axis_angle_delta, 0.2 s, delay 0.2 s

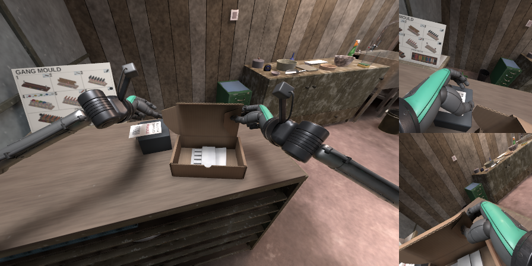R 553 -59 166, 45 79 -42, 87 -49 3, 1, tips 15 42 121, 23 57 124, 5 59 127, -10 42 56, -22 42 51. L 576 210 157, 54 -51 -67, -71 -70 -4, 40, tips 15 -19 124, 24 -74 125, 6 -74 126, -10 -40 66, -21 -39 60. Base. Head 6 32. Camera 144 9 424, 77 8 -63, 10 -100 -1

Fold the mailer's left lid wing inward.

right position: 0.2 0.0 -1.1; rotation: -0.12 0.88 -0.47 1.3; gripper: 0.0; thumb: 0.2 1.8 -0.8; index: -0.2 -1.1 -0.4; middle: 0.0 -1.7 -0.8; ring: 0.0 0.0 0.0; little: 0.0 -0.1 0.0
left position: 0.2 0.0 -0.1; rotation: -0.05 0.94 -0.32 0.1; gripper: 3.9; thumb: 0.0 0.0 0.0; index: 0.0 0.0 0.0; middle: 0.0 0.0 0.0; ring: 0.0 0.0 0.0; little: 0.0 0.0 0.0
base: 0.0 0.0 0.0
head: -0.1 0.0
